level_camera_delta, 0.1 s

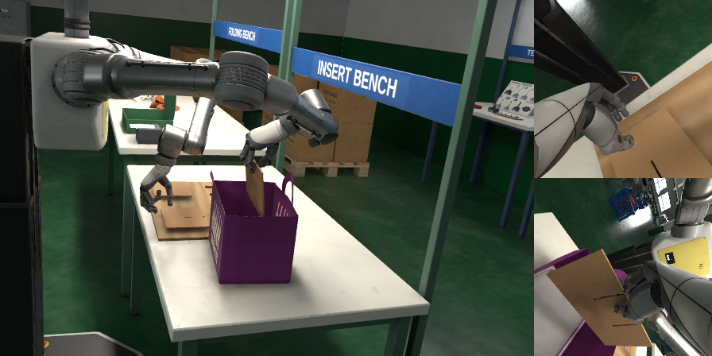R 6 392 1379, -17 87 46, -94 -1 -33, 0, tips 17 43 134, 26 58 135, 7 58 135, -11 47 60. L -285 618 1605, 37 92 12, 88 -38 28, 36, tips 14 -25 134, 26 -77 135, 7 -77 135, -11 -44 71. Base. Camera 689, 3 29 96, 99 -10 0

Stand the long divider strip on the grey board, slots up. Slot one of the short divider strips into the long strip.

R499551499499501504500t493518493i498493498m499493497r500499500 L513526505500500497501t500500500i500500500m500500500r501500500 B500500500
